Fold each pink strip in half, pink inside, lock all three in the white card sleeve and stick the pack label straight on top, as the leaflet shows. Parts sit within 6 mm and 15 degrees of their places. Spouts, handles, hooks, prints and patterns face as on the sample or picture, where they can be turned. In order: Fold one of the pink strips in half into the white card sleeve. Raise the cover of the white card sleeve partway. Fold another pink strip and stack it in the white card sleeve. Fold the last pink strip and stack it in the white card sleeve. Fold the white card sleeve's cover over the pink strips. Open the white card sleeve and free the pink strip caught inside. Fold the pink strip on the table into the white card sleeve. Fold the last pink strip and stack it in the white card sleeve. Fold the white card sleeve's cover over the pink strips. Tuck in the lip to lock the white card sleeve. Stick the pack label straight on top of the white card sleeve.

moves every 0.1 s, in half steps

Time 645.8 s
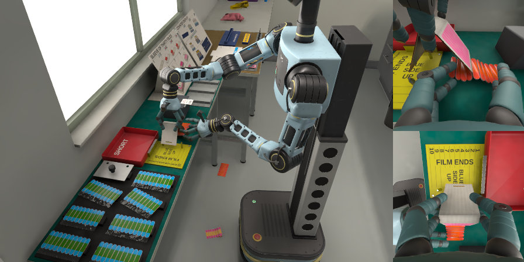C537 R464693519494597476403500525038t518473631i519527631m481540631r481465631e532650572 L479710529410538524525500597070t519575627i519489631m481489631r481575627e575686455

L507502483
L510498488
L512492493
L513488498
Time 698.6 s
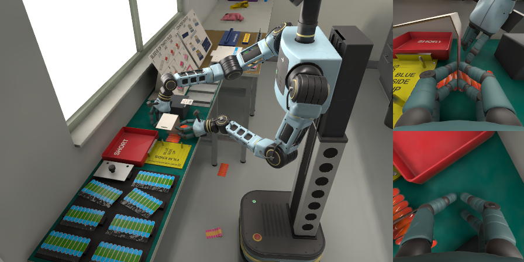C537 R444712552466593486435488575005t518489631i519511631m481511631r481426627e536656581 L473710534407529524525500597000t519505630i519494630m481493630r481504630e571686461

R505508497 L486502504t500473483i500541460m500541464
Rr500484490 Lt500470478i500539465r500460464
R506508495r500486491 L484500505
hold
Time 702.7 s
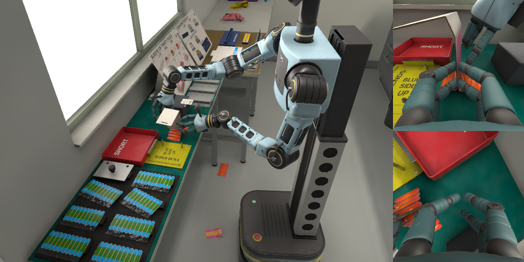C537 R449703551467593486434488574003t518498628i519518631m481511631r481423626e539658587 L474703533407528524525500597000t519504629i519493631m481493630r481504630e573686460

Ri500511500
Ri500511500
hold
hold
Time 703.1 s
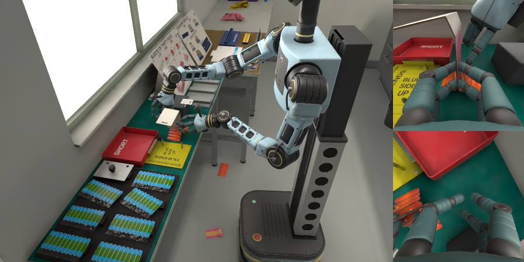C537 R449703551467593486434488574010t518502626i519529631m481511631r481421625e539658587 L474703534407528524525500597000t519504629i519493631m481493630r481504630e573686460

hold
hold
R504502499
R505506497
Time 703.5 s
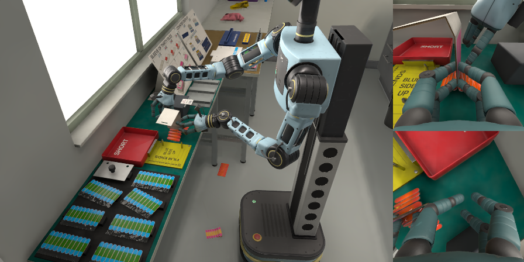C537 R450703551467593486434488574012t518502626i519530631m481511631r481421625e539658587 L474703533407528524525500597000t519504629i519493631m481493630r481504630e573686460

R505510497
R503512497
R502512499
R502512499
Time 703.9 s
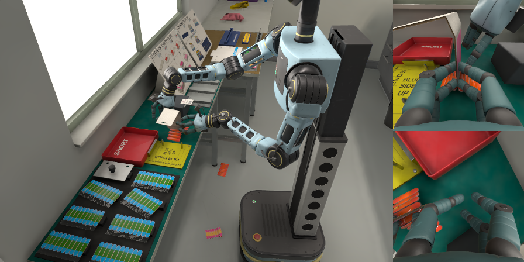C537 R450705551467593486434488574012t518502626i519530631m481511631r481420625e539659587 L474703533407528524525500597000t519504629i519493631m481493630r481504630e573686460

R504508499r500501500
Rr500499498
Rr500497497
Rr500499498
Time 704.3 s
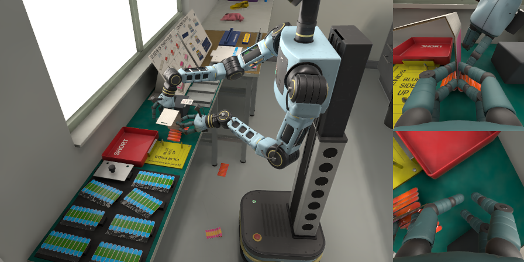C537 R450706551467593486434488574012t518502626i519530631m481511631r481419623e539659587 L474703533407528524525500597000t519504630i519493631m481493630r481504630e573686460

Rr500500499
Rr500503502
Rr500504504
Rr500506505
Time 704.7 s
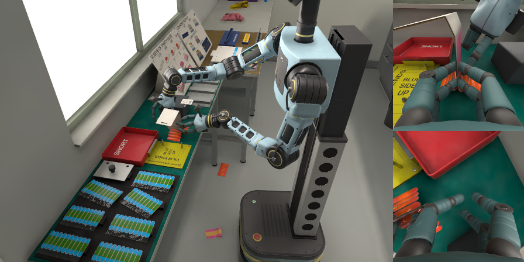C537 R450706551467593486434488574012t518502626i519530631m481511631r481420623e539659587 L474703533407528524525500597000t519504630i519493631m481493630r481504630e573686460

R502502499r500506505
R501506498r500507505 Lt500472480r500460463
R500508500r500508505
R502508501
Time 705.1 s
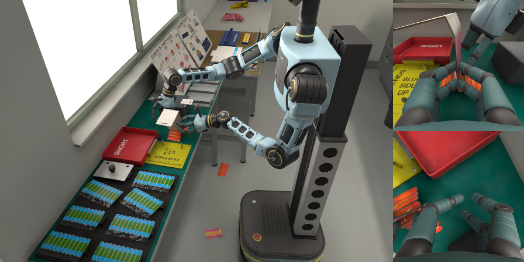C537 R450706551468593485434489574012t518502626i519530631m481511631r481420625e539659587 L474703533407529524525500597000t518504630i519493631m481493630r481504630e573686460

R502508501r500505502
Rr500500499
Rr500496497
Rr500498497
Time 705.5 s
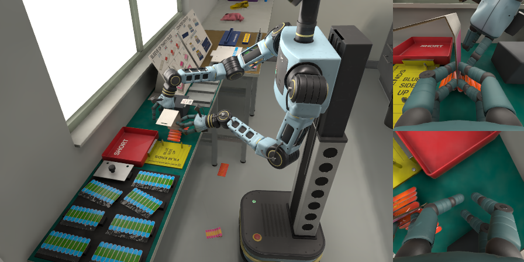C537 R450707551468593485434489574012t518502626i519530631m481511631r481418623e539659586 L474703533407529524525500597000t518504630i519493631m481493630r481504630e573686460

Rr500501500
Rr500503501
Rr500507504
Rr500510507
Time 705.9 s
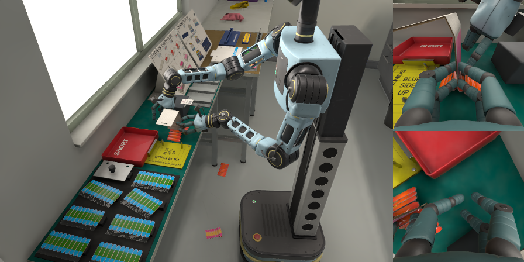C537 R450707551468593485434489574012t518502626i519530631m481511631r481418622e539659586 L474703533407529524525500597000t518504630i519493631m481493630r481504630e573686460

Rr500508506
Rr500506505
Rr500507505
Rr500509506
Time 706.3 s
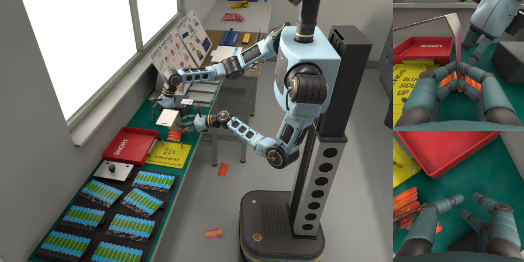C537 R450707551468593485434490574012t518502626i519530631m481511631r481419624e539659586 L474703533407529524525500597000t518504630i519493631m481493630r481504630e573686460

Rr500511506
Rr500509505
Rr500502501
Rr500499498
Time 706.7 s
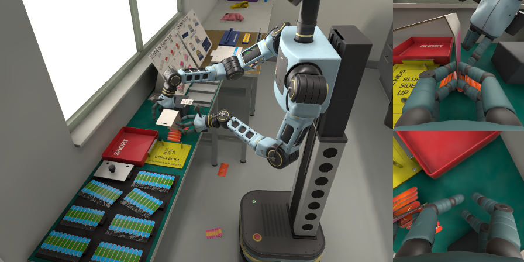C537 R450707551468594485434490574012t518502626i519530631m481511631r481420625e539659586 L474703534407529524525500597000t518504630i519493631m481493630r481504630e573686460

Rr500496496
Rr500495496
Rr500500499
Rr500504502
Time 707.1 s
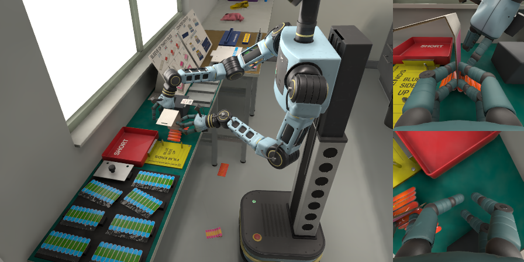C537 R450707551468593485434489574012t518502626i519530631m481511631r481417622e539659586 L474703533407529524525500597000t518504630i519493631m481493630r481504630e573686460

Rr500508505
Rr500509506
hold
hold
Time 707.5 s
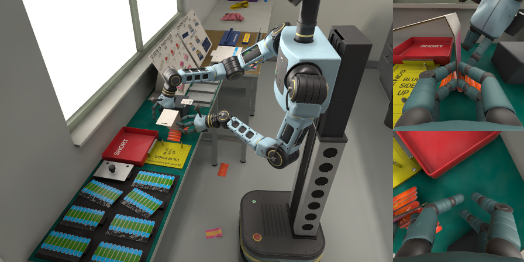C537 R450707551468593485434489574012t518502626i519530631m481511631r481419623e539659586 L474703533407529524525500597000t518504630i519493631m481493630r481504630e573686460

hold
hold
hold
hold
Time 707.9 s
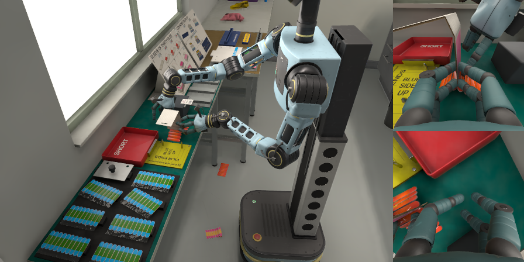C537 R450707551468594485434490574012t518502626i519530631m481511631r481419623e539659586 L474703533407529524525500597000t518504630i519493631m481493630r481504630e573686460

hold
hold
R499494502
R499482504
R498472506
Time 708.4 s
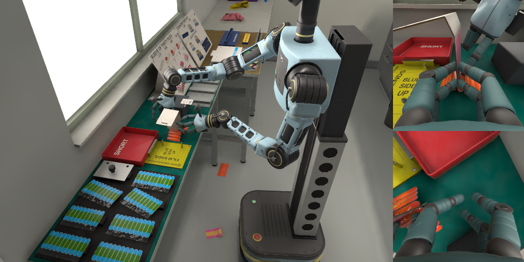C537 R450706551468594485434489574012t518502626i519530631m481511631r481421624e539659587 L474703534407528524525500597000t518504630i519493631m481493630r481504630e573686460

R496468505r500506504
R491474508 L502506499
R487484509r500502501 L502512499500496500500
R483492509 L502516499
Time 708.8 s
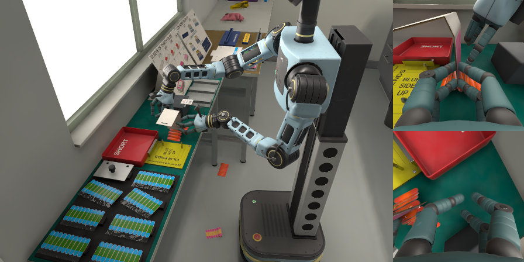C537 R448702552467593486434488574012t518502626i519530631m481511631r481426628e538657587 L474703534407528524525500597000t519504630i519493631m481493630r481504630e573686460

R481494509 L502516499500496500500i500540466m500541465r500460462
R482496511 L502516499500496500500
R482494511 L502518499500496500500
R482494511 L502518499500494500500
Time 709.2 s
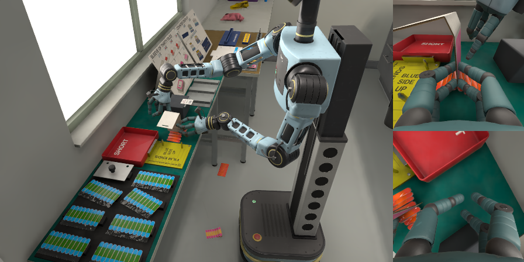C537 R445701554467593486434488574012t518502626i519530631m481511631r481427628e536655586 L474706533406528521522500598000t519504630i519493631m481493631r481504630e573686462

R482496511 L502518499
R482496511 L502518501500496500500
R480498511 L502516501
R479496513 L502516499
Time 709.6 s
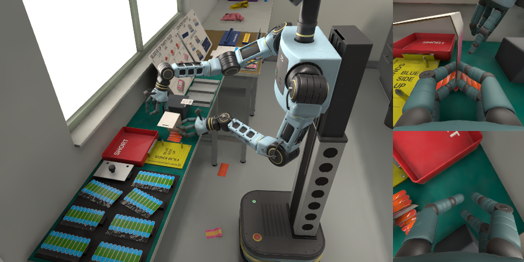C537 R442701556467593486434488574012t518502626i519530631m481511631r481427628e534651584 L474708534406527519520499598000t518504629i519493631m481492631r481504630e573686463

R482496511 L501516498
R488496507
hold
hold
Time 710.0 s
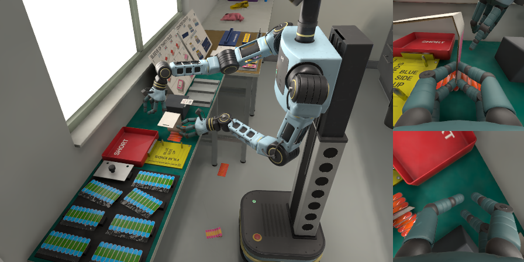C537 R439700558467593486434488574012t518502626i519530631m481511631r481427628e532649582 L474708534406527519520499598000t518504629i519493631m481492631r481504629e573686464

hold
hold
L500512494
hold
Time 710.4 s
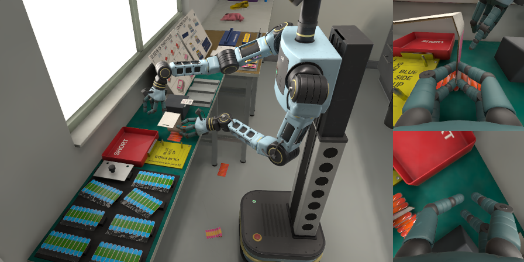C537 R439700558467593486434488574012t518502626i519530631m481511631r481427628e532649582 L475708534406527520520499598000t518504629i519493631m481492631r481504630e573686464

R496500499
hold
hold
hold
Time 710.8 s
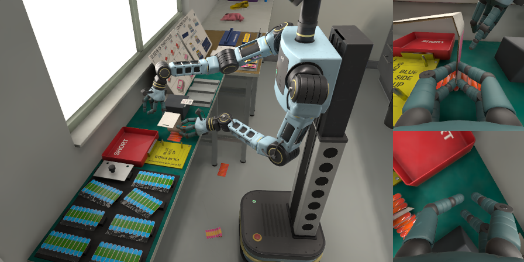C537 R439700558467593486434488574012t518502626i519530631m481511631r481427628e532648582 L474708534406527520520499598000t518504629i519493631m481492631r481504629e573686464

R501500498
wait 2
Lt500503500i500507495
Lt500515503i500492500m500542464
Lt500519503i500491500
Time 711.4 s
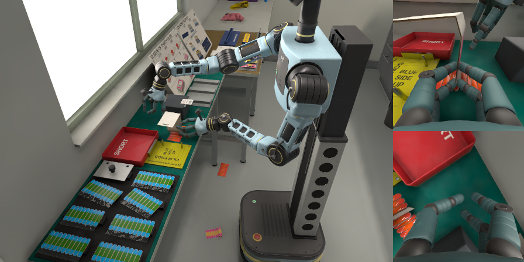C537 R439700558467593486434488574012t518502626i519530631m481511631r481427628e532648582 L474708534406527519520499598000t518508630i519492630m481492631r481504630e573686464

Lt500519503i500490500
Lt500501500i500493500
Lt500491499i500500501
hold
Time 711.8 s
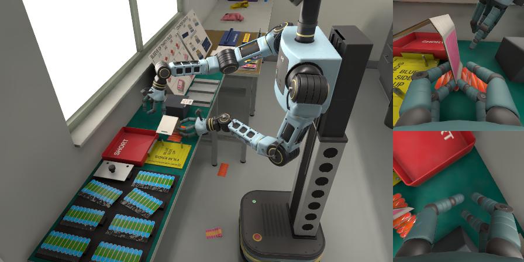C537 R439700558467593486434488574012t518502626i519530631m481511631r481427628e532648582 L474708534406527519520499598020t518519632i519482631m481492631r481504629e573686463

hold
hold
hold
hold
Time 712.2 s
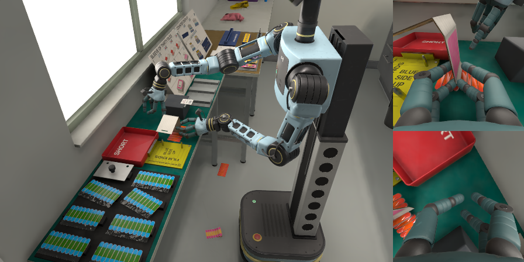C537 R439700558467593486434488574012t518502626i519530631m481511631r481427628e532648582 L474708534406527519520499598012t518512632i519484632m481492631r481504629e573686463

L499510496495500490500
L497510497495500484500
L497510497492500477500
L495510496493500475500
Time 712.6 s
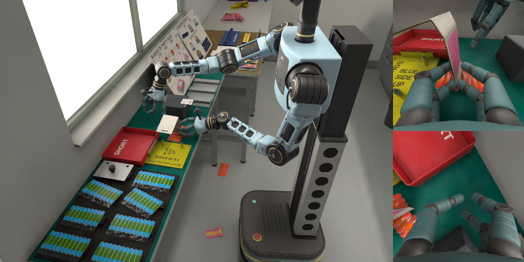C537 R439700558467593486434488574012t518502626i519530631m481511631r481427628e532648582 L474708534408533519520499598012t518512632i519484632m481492631r481504630e573686464

L495510496492500472500
L496510499492500472500
L496512499492500472500
L496512499491502474500
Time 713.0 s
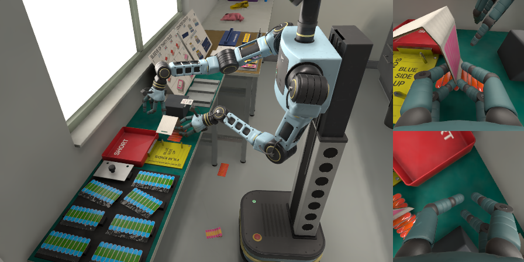C537 R439700558467593486434488574012t518502626i519530631m481511631r481427628e532648582 L473708534413546518519498598011t518512632i519485632m481492631r481504629e571685467

L499512498492502479500t500497499
L499514496
R501500498
hold
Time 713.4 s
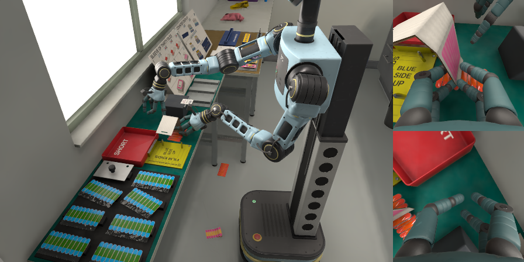C537 R439700558467593486434488574012t518502626i519530631m481511631r481427628e532648582 L473708534417553518520498598009t518510631i519485632m481492631r481503629e570684468

hold
hold
Lt501496500i500507499m500507497r500493497
Lm500499500r500504502
Li500502500
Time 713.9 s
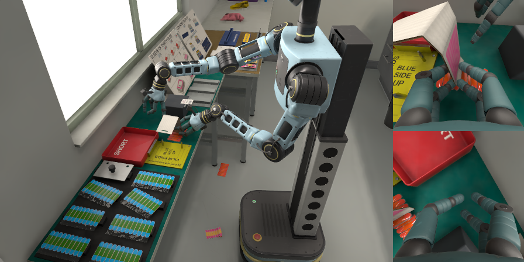C537 R439700558467593486434488574012t518502626i519530631m481511631r481427628e532648582 L473709534417553518520499598003t519507631i519488632m481490632r481504629e570684468

Lt500499499i500506498m500507497r500499500
Lt500489494i500520490m500524488r500483491
Lt500479486i500535476m500539473r500468477
Lt500474480i500540466m500545461r500461465
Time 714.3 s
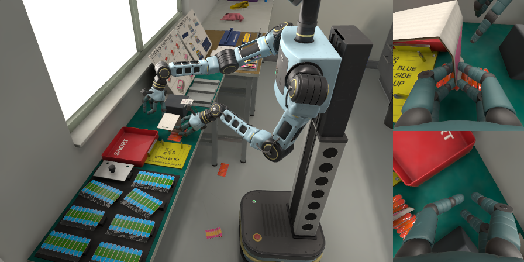C537 R438700558467593486434488574012t518502626i519530631m481511631r481427628e532648582 L473709534418554517520499598000t519504629i519491631m481490632r481504629e569684468

Lt500475482i500539467r500461466
L502512494498500499500
Lm500543462
Lt500477484
hold
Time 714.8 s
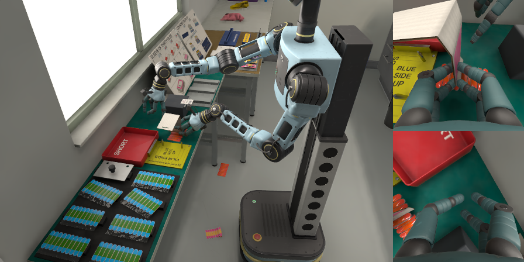C537 R439700558467593486434488574012t518502626i519530631m481511631r481427628e532648582 L473709534418554518520499598000t519503628i519492630m481491631r481504629e569684468

hold
L502508494
L502506494
L501502496
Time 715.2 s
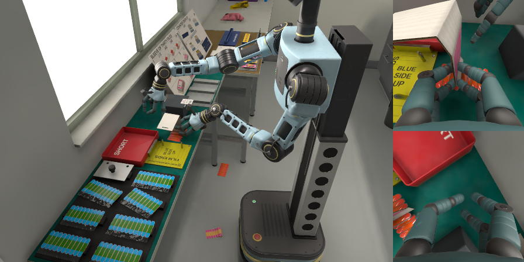C537 R438700558467593486434488574012t518502626i519530631m481511631r481427628e532648582 L473708534418554518520499598000t519503628i519492630m481492631r481504629e569684468

L503500497
L503496497e492500498
L503494497
hold
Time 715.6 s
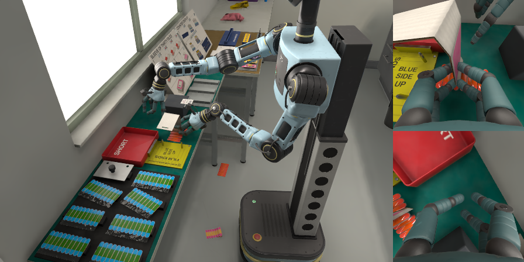C537 R438700558467593486434488574012t518502626i519530631m481511631r481427628e532648582 L473708534418554517520499598000t519503628i519492630m481492631r481503629e569685468

hold
hold
hold
hold
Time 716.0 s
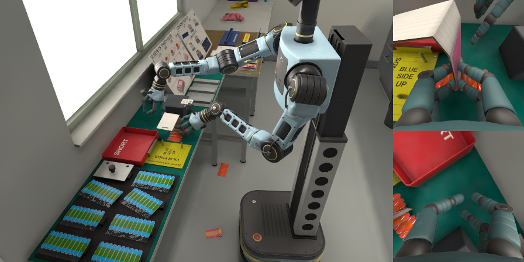C537 R438700558467593486434488574012t518502626i519530631m481511631r481427628e532648582 L473707534418554517520500598000t519503628i519492630m481492631r481503629e569685467

hold
hold
Lt499478487m500520488r500486491
Lm500492499r500510501
Lr500509500
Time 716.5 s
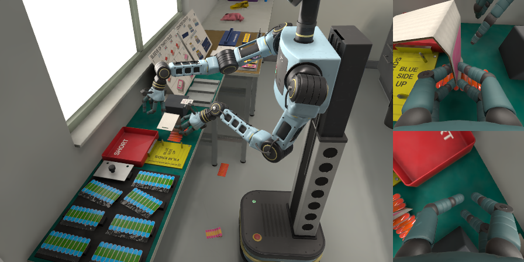C537 R438700558467593486434488574012t518502626i519530631m481511631r481427628e532648582 L473707534418554517520500598000t519503629i519492630m481491631r481505629e569685467

Lt500478486i500538468r500508499
Lm500491499r500511501
Lm500491501r500514502
Lm500494501r500512503
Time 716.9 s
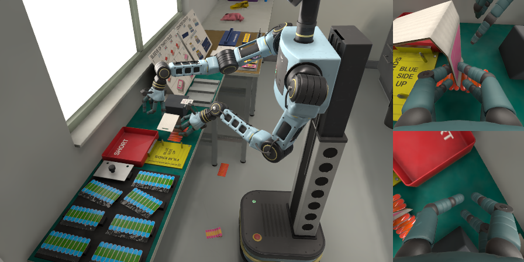C537 R438700558467593486434488574012t518502626i519530631m481511631r481427628e532648582 L473707534418554517520500598000t519503629i519492630m481480630r481517629e569685467

hold
Lm500500501r500503502
Lr500499500
hold
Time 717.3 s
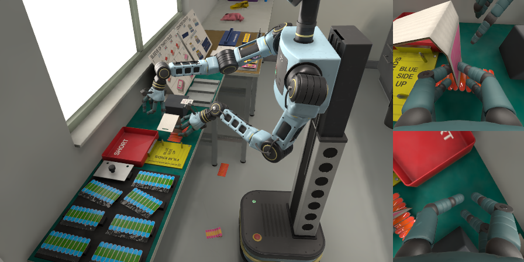C537 R438700558467593486434488574012t518502626i519530631m481511631r481427628e532648582 L473708534418555517520500598000t519503629i519492630m481479631r481522631e569685467

hold
hold
hold
L504500501496498507500
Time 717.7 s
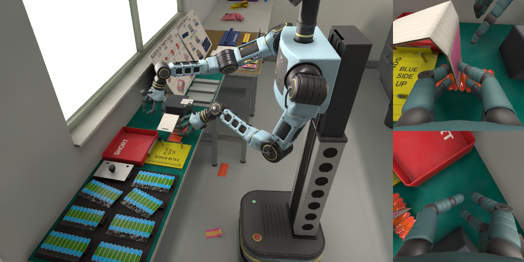C537 R438700558467593486434488574012t518502626i519530631m481511631r481427628e532648582 L473708534418554517520500598000t519503629i519492630m481479632r481522631e569685467

L506500502494498513500
L508500502490498518500
L510500503490498520500
L510500501490498520500
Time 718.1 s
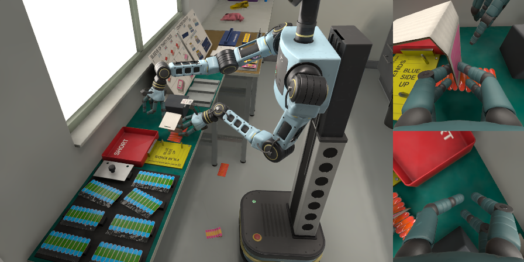C537 R438700558467593486434488574012t518502626i519530631m481511631r481427628e532648582 L474708534413548514519506598000t519503629i519492630m481479632r481522631e570685468

L510498503490498520500
L508500502490498520500
L510500503492498520500
L510500503492500520500
